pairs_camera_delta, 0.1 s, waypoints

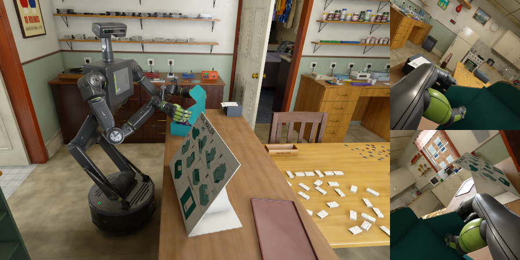R -32 -96 1301, 97 23 12, 5 31 -95, 23, tips 15 28 125, 21 66 126, 5 66 125, -13 67 122, -28 69 110. L 45 -211 1524, 64 55 -54, -77 39 -51, 31, tips 15 -23 124, 21 -70 126, 4 -69 125, -13 -70 122, -27 -72 109. Base. Camera 1538, 3 -90 -44

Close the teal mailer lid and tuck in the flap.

R: position x=-1 y=+1 z=-3 rotation rx=-0.1 ry=-4.3 rz=-1.9 grip=+8 thumb thumb_x=+0 thumb_y=-5 thumb_z=+0 index index_x=+0 index_y=+4 index_z=+0 middle middle_x=-1 middle_y=+5 middle_z=+0 ring ring_x=+0 ring_y=+4 ring_z=+0 little little_x=+0 little_y=+4 little_z=+0 | L: position x=+0 y=-1 z=+0 rotation rx=-0.1 ry=+0.3 rz=+0.4 grip=+2 thumb thumb_x=+0 thumb_y=+2 thumb_z=+0 index index_x=+0 index_y=-2 index_z=+0 middle middle_x=+0 middle_y=-3 middle_z=+0 ring ring_x=+0 ring_y=-3 ring_z=+0 little little_x=+0 little_y=-3 little_z=+0 | base forward=+0 left=-1 turn_left=+0.0
